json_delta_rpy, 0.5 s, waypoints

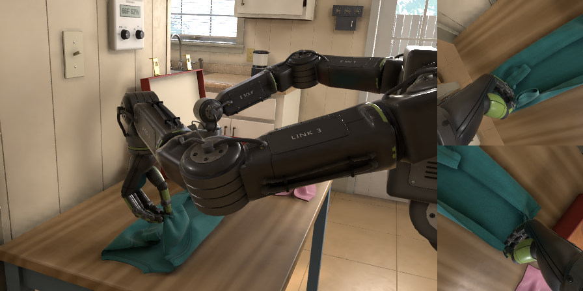R 483 -136 39, -72 0 -69, 69 0 -72, 0, tips 16 42 123, 21 56 125, 4 54 124, -12 50 122, -28 52 110. L 514 139 87, -64 -8 -76, -75 -11 65, 0, tips 15 -42 122, 21 -56 125, 4 -55 124, -12 -51 121, -28 -54 109. Base. Camera 125 838 461, 35 -89 -27, -92 -38 4

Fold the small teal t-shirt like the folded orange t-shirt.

{"right": {"position": {"x": 12.6, "y": 0.9, "z": -4.0}, "rotation": {"roll": -0.1, "pitch": 4.8, "yaw": 0.0}, "thumb": {"thumb_x": 0.3, "thumb_y": 8.8, "thumb_z": -3.2}, "index": {"index_x": -0.4, "index_y": -7.2, "index_z": -2.6}, "middle": {"middle_x": 0.1, "middle_y": -1.6, "middle_z": -0.8}, "ring": {"ring_x": 0.0, "ring_y": -0.1, "ring_z": 0.0}, "little": {"little_x": 0.2, "little_y": 1.3, "little_z": 0.0}}, "left": {"position": {"x": 27.1, "y": 2.5, "z": -20.0}, "rotation": {"roll": -0.1, "pitch": 1.4, "yaw": 4.1}, "thumb": {"thumb_x": 1.4, "thumb_y": -7.6, "thumb_z": -2.9}, "index": {"index_x": -0.6, "index_y": 5.7, "index_z": -2.0}, "middle": {"middle_x": 0.1, "middle_y": 1.0, "middle_z": -0.8}, "ring": {"ring_x": 0.0, "ring_y": -0.9, "ring_z": 0.0}, "little": {"little_x": 0.0, "little_y": -0.8, "little_z": 0.0}}, "base": {"forward": 0.3, "left": 0.0, "turn_left": 0.0}}
